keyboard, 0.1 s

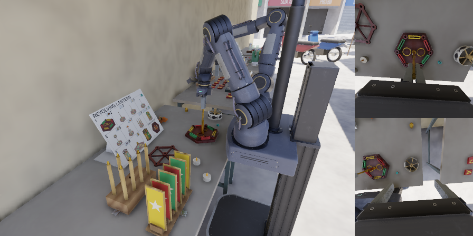R 273 313 1353, 0 100 0, 43 0 90, 110. L 141 448 1090, 0 100 0, 44 0 90, 7. Base. Camera 1460, -1 43 90, 100 2 0

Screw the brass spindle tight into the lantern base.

L> d1 e12 x7
